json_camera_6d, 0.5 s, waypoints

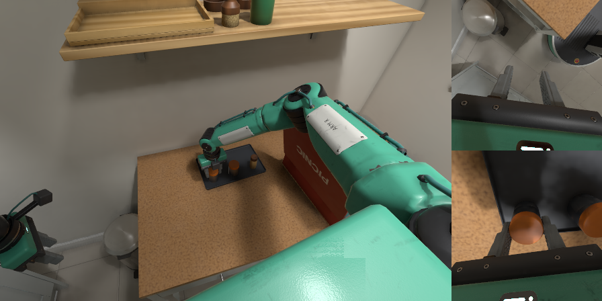R -55 98 938, 0 66 75, 92 -30 26, 47. L -422 244 515, 9 60 79, 70 53 -48, 44. Base. Head -24 48. Camera 821, 0 -67 -75
{"right": {"position": [-0.055, 0.098, 0.938], "rotation": [-0.396, -0.689, 0.607, 0.918, -0.295, 0.264], "gripper": 0.047}, "left": {"position": [-0.422, 0.244, 0.515], "rotation": [0.710, -0.597, 0.374, 0.699, 0.531, -0.479], "gripper": 0.044}, "base": [0.000, 0.000, 0.000], "head": [-0.418, 0.839]}

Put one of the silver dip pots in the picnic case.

{"right": {"position": [-0.052, 0.045, 0.885], "rotation": [-0.396, -0.689, 0.607, 0.918, -0.295, 0.264], "gripper": 0.037}, "left": {"position": [-0.422, 0.244, 0.515], "rotation": [0.710, -0.596, 0.375, 0.699, 0.532, -0.479], "gripper": 0.044}, "base": [0.000, 0.000, 0.000], "head": [-0.417, 0.841]}
